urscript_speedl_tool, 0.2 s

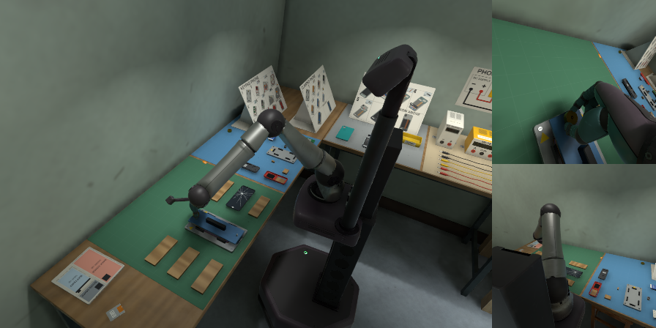R -157 965 890, 0 100 0, -17 0 99, 10, tips 14 28 124, 15 63 125, 7 45 63, -10 42 56, -22 41 51. Base. Camera 1012, 3 62 79, 100 -5 0

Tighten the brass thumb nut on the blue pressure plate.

speedl(in_tool([0.000, 0.000, 0.000, -0.01, 0.03, 1.31]), a=5)
rq_move(255)
set_thumb([0.000, 0.000, 0.000])
set_index([0.000, 0.000, 0.000])
set_middle([0.000, 0.000, 0.000])
set_ring([0.000, 0.000, 0.000])
set_little([0.000, 0.000, 0.000])
set_base([0.000, 0.000, 0.00])
